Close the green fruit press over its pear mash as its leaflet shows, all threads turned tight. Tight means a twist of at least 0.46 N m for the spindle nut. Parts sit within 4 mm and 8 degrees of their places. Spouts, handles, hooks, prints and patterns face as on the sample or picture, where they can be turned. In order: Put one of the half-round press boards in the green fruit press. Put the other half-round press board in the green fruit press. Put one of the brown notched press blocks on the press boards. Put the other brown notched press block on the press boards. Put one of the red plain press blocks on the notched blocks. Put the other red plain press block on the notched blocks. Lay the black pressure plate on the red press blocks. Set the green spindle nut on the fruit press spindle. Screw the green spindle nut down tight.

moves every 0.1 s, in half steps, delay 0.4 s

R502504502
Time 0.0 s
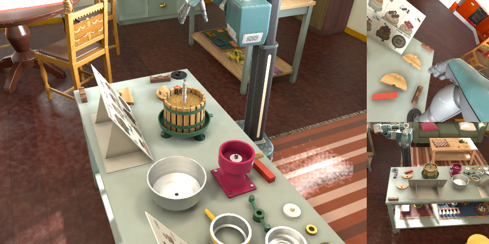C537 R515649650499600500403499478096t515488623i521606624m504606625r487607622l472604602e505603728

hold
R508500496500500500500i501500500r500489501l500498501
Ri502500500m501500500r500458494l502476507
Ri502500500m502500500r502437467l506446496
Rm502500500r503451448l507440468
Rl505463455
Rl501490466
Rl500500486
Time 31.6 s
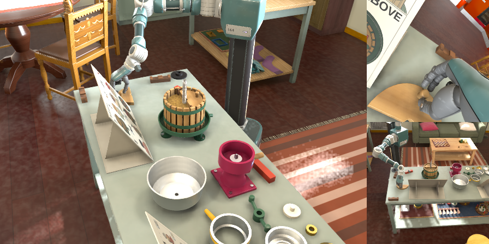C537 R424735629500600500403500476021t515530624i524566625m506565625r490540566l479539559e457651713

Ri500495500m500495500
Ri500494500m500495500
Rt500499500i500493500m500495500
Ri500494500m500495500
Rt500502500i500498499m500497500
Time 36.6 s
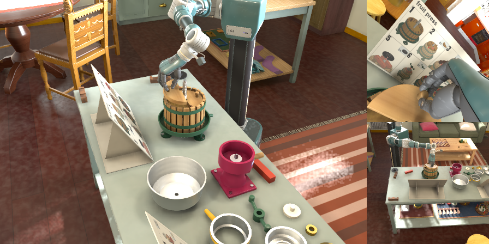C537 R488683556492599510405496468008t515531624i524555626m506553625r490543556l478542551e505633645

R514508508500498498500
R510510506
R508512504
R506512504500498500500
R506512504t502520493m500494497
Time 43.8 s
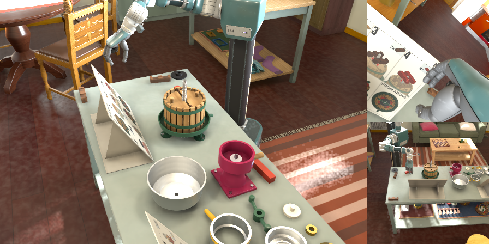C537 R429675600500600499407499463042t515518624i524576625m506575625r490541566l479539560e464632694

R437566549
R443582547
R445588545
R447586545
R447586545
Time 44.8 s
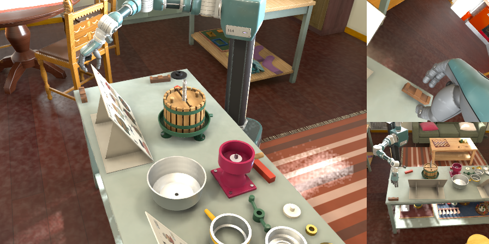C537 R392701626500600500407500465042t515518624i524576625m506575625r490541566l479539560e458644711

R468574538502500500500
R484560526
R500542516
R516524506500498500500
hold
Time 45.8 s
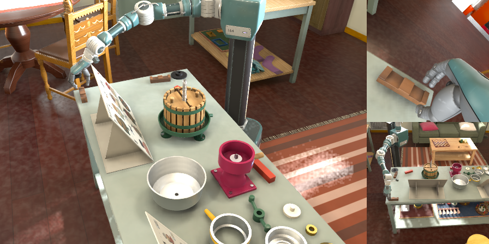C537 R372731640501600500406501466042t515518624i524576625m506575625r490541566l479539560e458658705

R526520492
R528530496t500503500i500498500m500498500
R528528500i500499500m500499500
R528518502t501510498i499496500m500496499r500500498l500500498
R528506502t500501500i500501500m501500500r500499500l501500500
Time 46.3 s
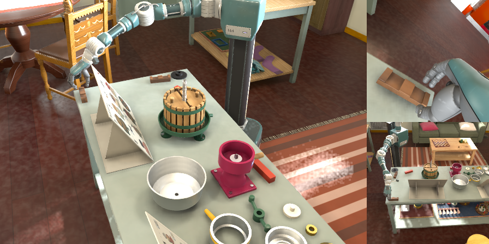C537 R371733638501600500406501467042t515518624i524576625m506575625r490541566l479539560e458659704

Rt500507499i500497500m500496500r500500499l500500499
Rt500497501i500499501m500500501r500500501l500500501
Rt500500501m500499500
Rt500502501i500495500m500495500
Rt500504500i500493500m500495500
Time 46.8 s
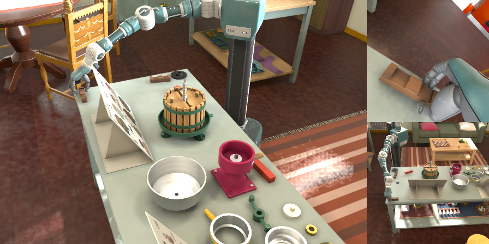C537 R371739638501600500406501467034t515524624i523574625m507573625r490540565l479539559e459663700

Rt500506499i500493499m500495500
Rt500501500i500494500m499500500
Rt500505499i500497499m500498499
Rt501514496i499494498m500494498r500500498l501500498
Rt502523493i499491497m500490497r500500497
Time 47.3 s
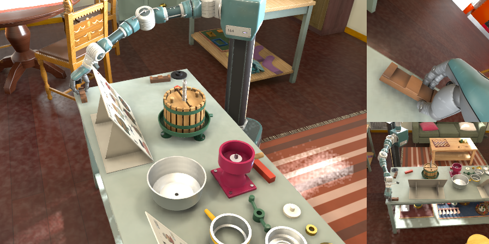C537 R371739638501600500406501467027t515526625i524568626m506568625r490540566l478539560e459663700

Rt503524492i498489496m499490496r500500497l501500497
Ri498488497m499489496r500500497
Rr500500497l501500498
R532492500r500500497l500500498
Rt502522493r500500497l500500498
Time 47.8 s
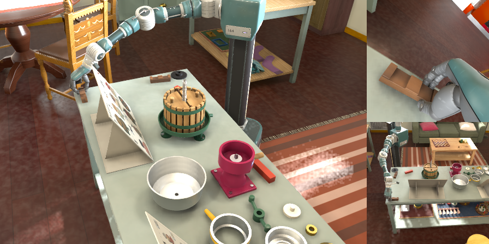C537 R371739638501600500406501467023t515528624i524566625m506567625r490540564l479539558e459663700

hold
Ri499488496r500501497l500501498
R530486500
R530478500
R536462498500500500500r500501499l500501499
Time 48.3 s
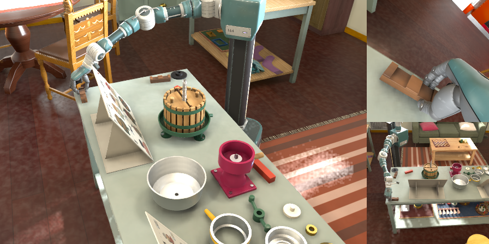C537 R371739638501600500406501467022t515528624i523566626m506566625r490540559l479539554e459663700

R544448501500502502500
R558440503502506502500
R578442499502508500500r499501499l500501499
R594446493500512500500
R598446493500512500500e500476506
R590446497502514500500
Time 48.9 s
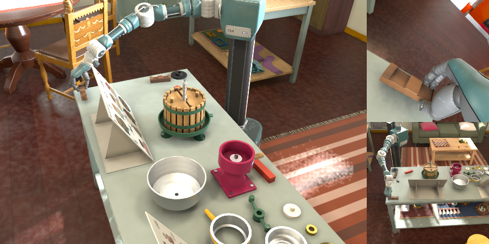C537 R373734638500600500405500469022t515528624i524566625m506566625r490541557l478541552e458659705

R578452501502514498500
R564464501502512498500
R546476501
R530486502502504498500
R516494504
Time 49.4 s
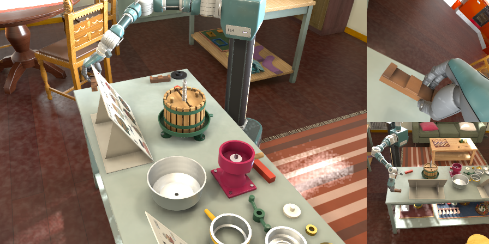C537 R391719637498600499402498479022t515528624i524566625m506566625r490542556l478542551e457649718

hold
hold
hold
B501502498
B503507495
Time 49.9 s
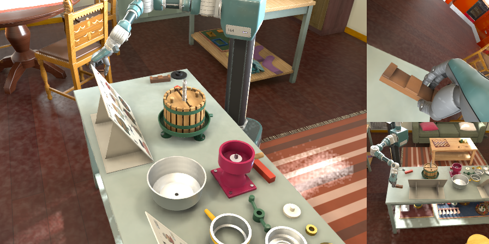C537 R401713636498600500401498485022t515528624i524566625m506566625r490542556l478542551e457648721

B506513491
B509520487
B513526483
B516532479
B518537475
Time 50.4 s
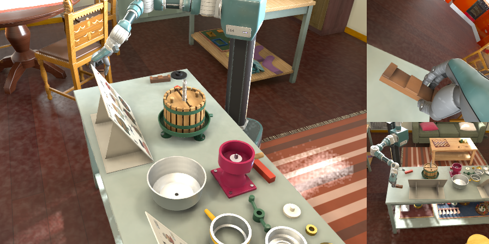C537 R401713637499600500401499486022t515528624i524566625m506566625r490542556l478542551e458648720

R506502502 B520542471
B523547468
B526552465
B528556462
B531561459
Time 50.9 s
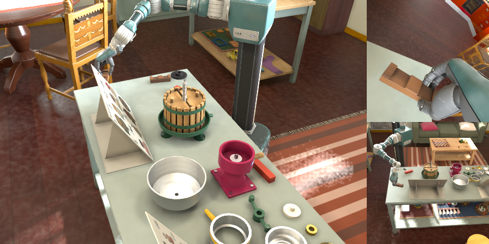C537 R407713637499600501400499493022t515528624i524566625m506566625r490542556l478542551e468648717

B532564456
B532564455
R502500510 B533565454
B534567454
B535569453
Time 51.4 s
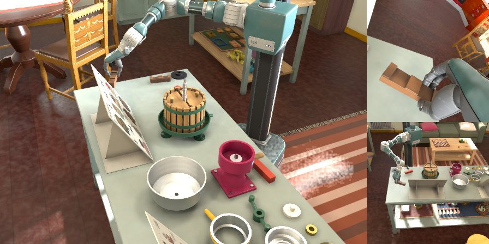C537 R418713635499600501400499506022t515528624i524566625m506566625r490542556l478542551e488648711

B536570453
B536570452
B535569452
R506500504500500500500 B535568452
B534567454
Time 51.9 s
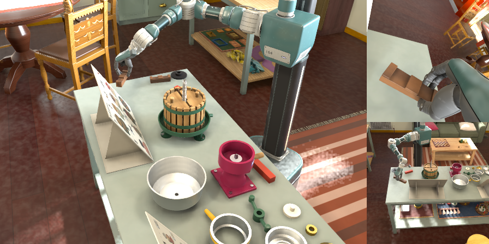C537 R431713636499600501402499522022t515528624i524566625m506566625r490542556l478542551e513649699

B533565456
B531562458
B530559459
B528556461
B526552464
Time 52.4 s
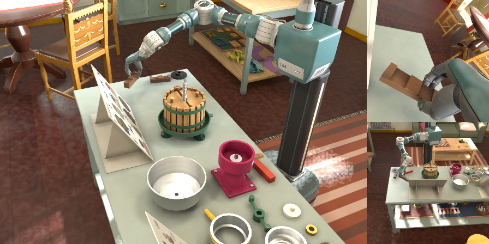C537 R444713632499600501407499538022t515528624i524566625m506566625r490542556l478542551e535649680

B523547468
B520542471
B518537475
B515532478
B513527482
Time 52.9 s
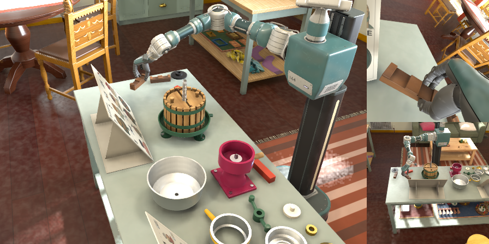C537 R454713627499600501413499550022t515528624i524566625m506566625r490542556l478542551e551649662

B509521486
B507514491
B503508495
hold
hold
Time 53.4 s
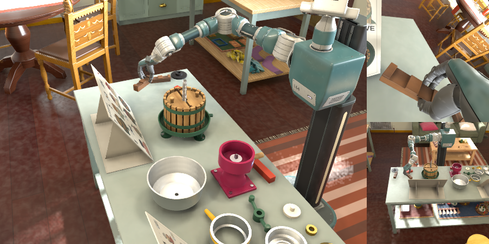C537 R459713624499600501418499557022t515528624i524566625m506566625r490542556l478542551e560649650

hold
hold
hold
R512490490500502500500
R520482482500504500500
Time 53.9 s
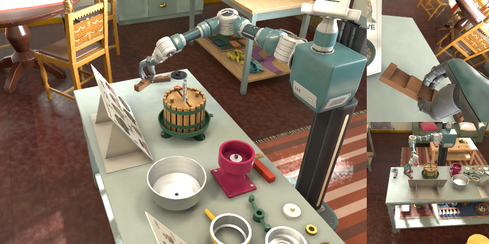C537 R460713623499600501419499558022t515528624i524566625m506566625r490542556l478542551e562649647

R534466468500508500500
R547454457502512500500
R557440443502514500500
R563436435500516500500
R563432431500516500500
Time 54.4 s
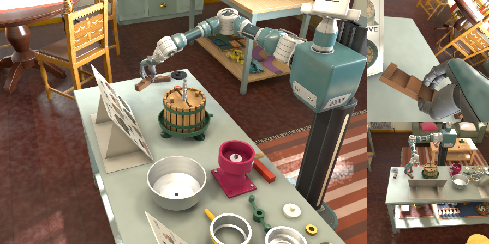C537 R462711621499600501420499560022t515528624i524566625m506566625r490542556l478542551e562648647

R563434431500518500500
R563434431500518500500
R565434431500516498500e449458437
R565432431500516498500
R565432431500516498500
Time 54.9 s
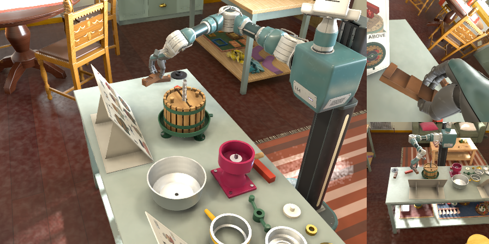C537 R475696605498600502428498569022t515528624i524566625m506566625r490542556l478542551e562645647

R563432431500518500500
R563434429500518500500e455436419
R567440425500518500500e463416412
R571450423500518498500e471406404
R575472419500518498500e475410396
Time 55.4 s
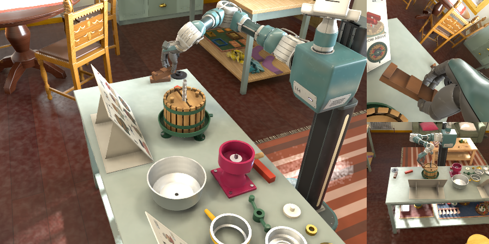C537 R490679588498600502439497579022t515528624i524566625m506566625r490542556l478542551e558637641

R575494419500520500500e477418388
R567532429500518500500e469454396
R553564443498514498500e459494409
R534586464498508498500
R520586480498504498500
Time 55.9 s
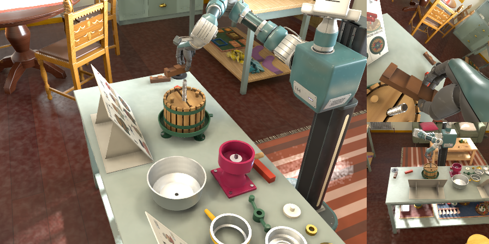C537 R507668569498600503452497588022t515528624i524566625m506566625r490542556l478542551e554618627

R514566492
R510542496
R508518498
hold
R504500498
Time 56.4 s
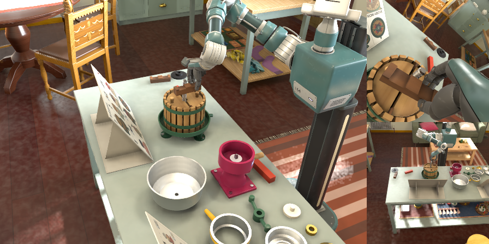C537 R515685558499600503460497592022t515528624i524566625m506566625r490542556l478542551e549614614

hold
hold
R504504502498502500500
R504510504496504500500
R502518508494506500500
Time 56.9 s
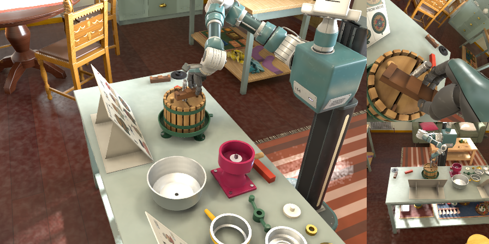C537 R516688558499600503460497592022t515528624i524566625m506566625r490542556l478542551e548617613

R502524510492506500500
R502528508
R504530502
R504526498
R504520498
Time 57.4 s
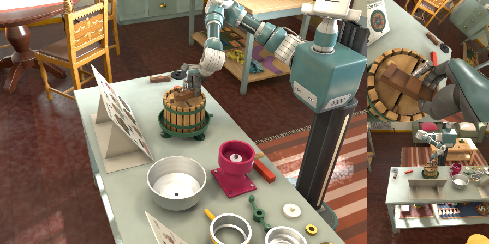C537 R515691559499600500463500593022t515528624i524566625m506566625r490542556l478542551e548618614

R504514500
R506510500
R506506498
hold
hold
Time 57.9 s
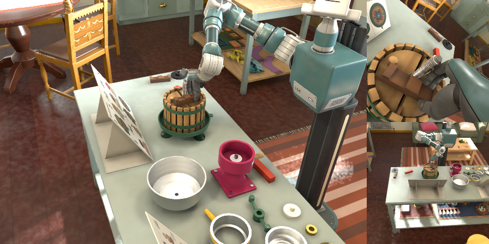C537 R515697560499600498464502593022t515528624i524566625m506566625r490542556l478542551e546621615

hold
Rt501511497i499494498m500495498
Rt500501500i500500501m500499500
Rt500499500i500501500m500501500
Rt500499500i500501500m500502500
Rt500498500i500502500m500502500
Rt500498500i500503500m500503500
Rt500497500i500503500
Rm500501500r500498502l500499501
Rr500498506l501498505
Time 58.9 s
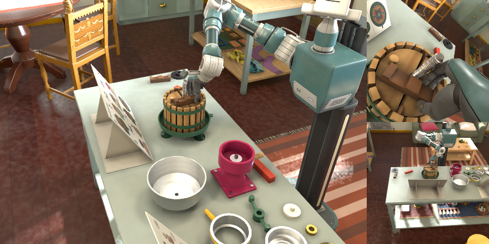C537 R515698560499600498464502593027t515526624i524568626m506568625r490542556l478542551e546622615

Rl500499503
R504494500l501499505
R504482500r500500502l501499504e490496472
R504466500r500500502
R504450500r500500502l500500502
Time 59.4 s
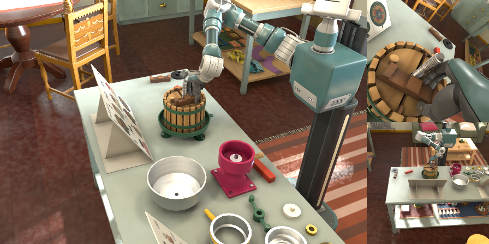C537 R515698560499600498464502593032t515523624i524571626m506571625r490540560l478540554e546622615

R500440518500502500500t500495500i500505500m500505500r500500502l500500501
R489432546r500500502
R483432570500504498500
R479434584t500498500
R477462590502504500500r500500501
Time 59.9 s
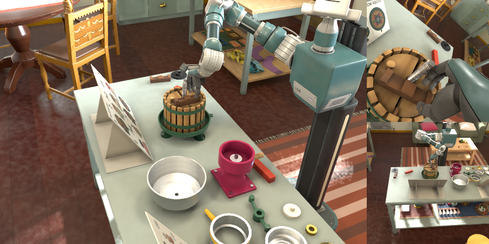C537 R515691560499600498463502593033t515523624i524571626m506571625r490540564l478540559e548619616

R475506596502504500500e508528530
R475540598502506500500
R475552600
R475552600502504500500
R477552600502504500500
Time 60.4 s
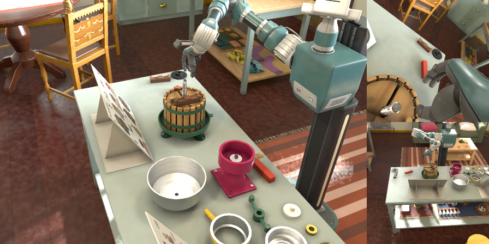C537 R509677579499600498466502594042t515518624i524576626m506575625r490540566l478539559e557620632

R477550598502504500500e498544512
R477552598502504500500e496550510
R475552600502504500500e494542504
R475552600502504500500e490532498
R475550598502504500500e488518494
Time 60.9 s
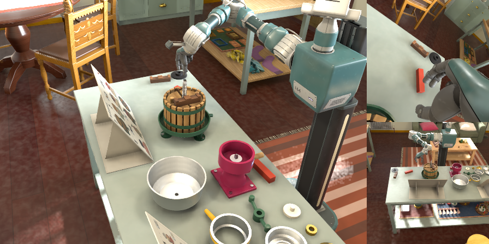C537 R502689602500600498469502595043t515518624i524576626m506575625r490540566l478539559e566634648

R475550598500504500500e482512490
R475550598500504500500e476500484
R475552596e466496480
R475550596502504502500e460494477
R475550596
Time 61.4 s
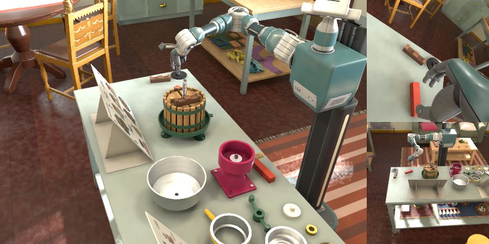C537 R494703629501600499473501596043t515518624i524576626m506576625r490540566l478539559e574649656

R475550596500504500500
R475550594500504500500
R475550590
R479548582500502502500
R485542560500502500500
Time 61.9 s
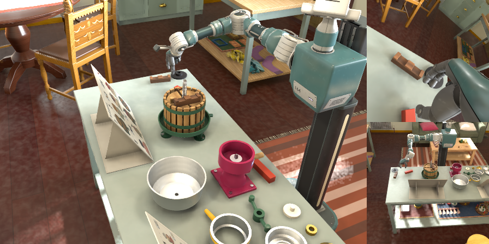C537 R487717655501600499476501597043t515518624i524576626m506576625r490540566l478539559e578654659

R494534530
R500524506
hold
hold
hold
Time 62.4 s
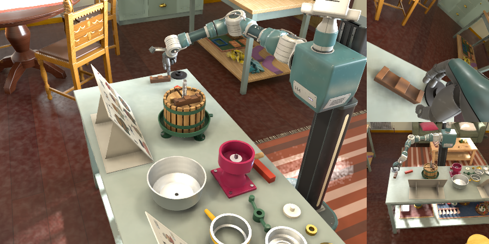C537 R481729675501600499479501598043t515518624i524576626m506576625r490540566l478539559e574654656

hold
R504502500502502500500
R500510502502504502500
R500522504
R504532504500502500500t500503500i500496500m500498500
R508532502t500504500i500497500m500499500
